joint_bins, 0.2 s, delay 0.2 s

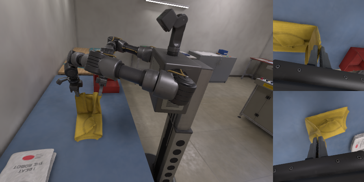R joints 97 31 -99 123 -69 -8 -9, 466 -130 203, 16 23 -96, -20 96 20, 3. L joints 98 -15 -115 45 -60 33 -10, 612 -97 204, -3 -27 -96, 19 -95 26, 8. Torso joints 790. Base. Camera 308 753 714, -10 -88 -46, -99 5 12

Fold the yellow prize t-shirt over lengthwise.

127 121 127 127 127 125 134 0 127 138 134 141 129 120 129 18 128 128 128 128
